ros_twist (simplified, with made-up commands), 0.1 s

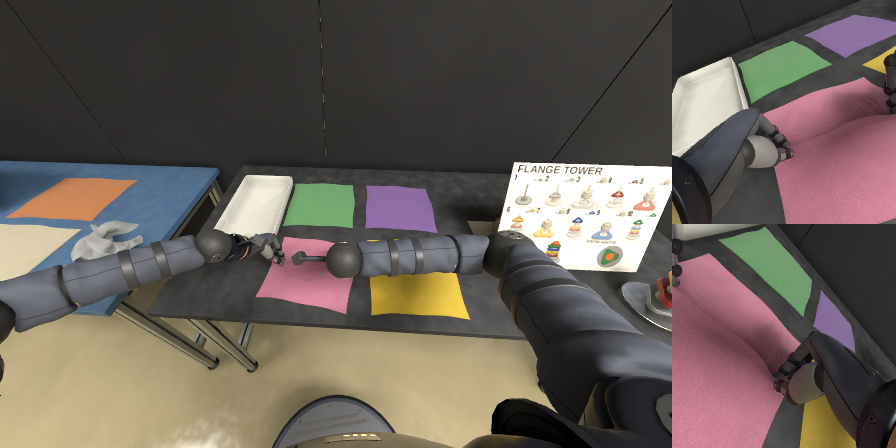R 480 -89 14, -3 -8 -100, 97 -25 -1, 0, tips 13 31 123, 19 40 122, 6 45 63, -10 43 56, -22 42 51. L 539 100 16, -14 -35 -93, -96 29 3, 0, tips 15 -42 125, 16 -58 127, 6 -44 74, -10 -40 66, -22 -39 59. Base. Head -8 46. Camera 128 -11 578, 69 -10 -72, -14 -99 0

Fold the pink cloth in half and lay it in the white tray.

right_twist: {linear: {x: 0.000, y: 0.000, z: 0.000}, angular: {x: 0.00, y: 0.00, z: 0.00}}
right_gripper: {position: 0.000}
right_thumb: {thumb_x: 0.000, thumb_y: 0.000, thumb_z: 0.000}
right_index: {index_x: 0.000, index_y: 0.000, index_z: 0.000}
right_middle: {middle_x: 0.000, middle_y: 0.000, middle_z: 0.000}
right_ring: {ring_x: 0.000, ring_y: 0.000, ring_z: 0.000}
right_little: {little_x: 0.000, little_y: 0.000, little_z: 0.000}
left_twist: {linear: {x: 0.000, y: 0.000, z: 0.000}, angular: {x: 0.00, y: 0.00, z: 0.00}}
left_gripper: {position: 0.000}
left_thumb: {thumb_x: 0.004, thumb_y: -0.036, thumb_z: -0.018}
left_index: {index_x: 0.009, index_y: 0.036, index_z: -0.015}
left_middle: {middle_x: 0.000, middle_y: 0.000, middle_z: 0.000}
left_ring: {ring_x: 0.000, ring_y: 0.000, ring_z: 0.000}
left_little: {little_x: 0.000, little_y: 0.000, little_z: 0.000}
cmd_vel: {linear: {x: 0.000, y: 0.000}, angular: {z: 0.00}}
head: {pan: 0.00, tilt: 0.00}
